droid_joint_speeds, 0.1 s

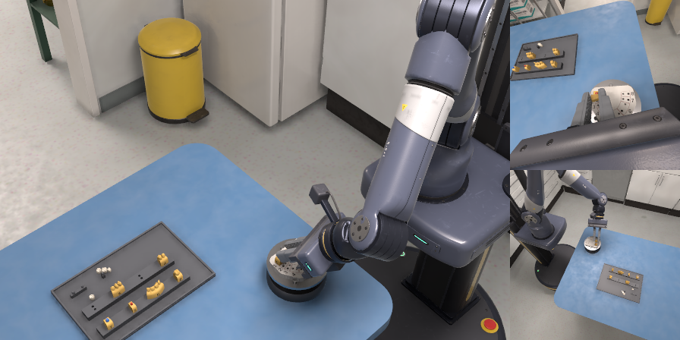R joints -23 33 99 -49 66 -53, 467 9 100, 17 -67 -72, -97 -24 0, 15. Torso joints 513. Base. Camera 985 540 1061, -45 -54 -72, -77 64 0

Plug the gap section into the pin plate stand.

[0.00, 0.07, 0.02, -0.03, -0.06, 0.07, 0.91, 0.000, 0.000, 0.000, 0.00]
